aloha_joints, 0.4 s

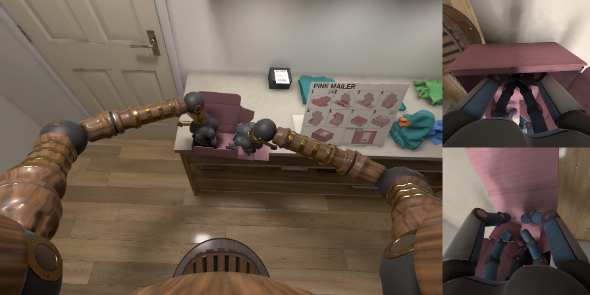R joints 56 52 -109 112 30 -68 -47, 647 -99 863, 43 19 -88, -41 91 0, 40, tips 0 -29 178, 27 0 177, 0 30 179, -28 0 178. L joints 36 62 -102 92 64 -70 -82, 662 53 841, 5 -17 -98, 80 60 -7, 0, tips 0 10 178, 7 -2 178, -3 -10 179, -10 1 180. Torso joints 448. Base. Head 0 58. Camera 102 -1 1678, 53 0 -85, 0 -100 0
[0.631, 1.085, -1.779, 1.603, 1.115, -1.225, -1.432, 0.00, 0.000, 0.010, 0.178, 0.007, -0.002, 0.178, -0.003, -0.010, 0.179, -0.010, 0.001, 0.180, 0.975, 0.912, -1.896, 1.959, 0.517, -1.194, -0.829, 0.20, 0.000, -0.029, 0.178, 0.027, 0.000, 0.177, 0.000, 0.030, 0.179, -0.028, 0.000, 0.178, 0.448, 0.000, 0.000, 0.000, -0.001, 1.011]

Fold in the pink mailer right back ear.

[0.627, 1.074, -1.784, 1.587, 1.111, -1.212, -1.440, 0.00, 0.000, -0.011, 0.164, -0.025, 0.000, 0.155, 0.000, 0.025, 0.154, 0.025, 0.000, 0.154, 0.842, 0.942, -1.964, 1.930, 0.234, -1.244, -0.839, 0.22, 0.000, -0.030, 0.179, 0.030, 0.000, 0.179, 0.001, 0.033, 0.180, -0.037, 0.001, 0.182, 0.447, 0.000, 0.000, 0.000, 0.000, 1.012]
